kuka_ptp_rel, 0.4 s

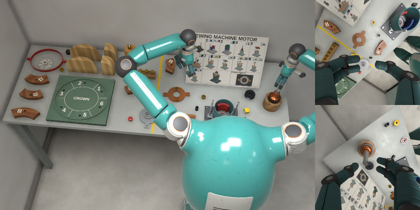R joints 99 80 -74 109 103 -88 -99, 451 -266 224, 0 1 -100, -87 49 0, 41, tips 0 -30 145, 12 29 146, -12 28 146. L joints 118 79 -81 114 -66 92 -82, 411 221 305, 1 0 -100, -79 -61 -1, 30, tips 0 24 130, 12 -23 130, -12 -23 130. Torso joints 458. Base. Camera -637 225 1668, 52 7 -85, 11 -99 -1

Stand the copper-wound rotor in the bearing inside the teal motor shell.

R: PTP_REL {A1 -4.06, A2 -0.86, A3 -4.95, A4 0.50, A5 -4.82, A6 7.43, A7 -0.34}
R: GRIP(41.6)
L: PTP_REL {A1 0.07, A2 0.03, A3 0.04, A4 0.08, A5 0.03, A6 0.03, A7 0.07}
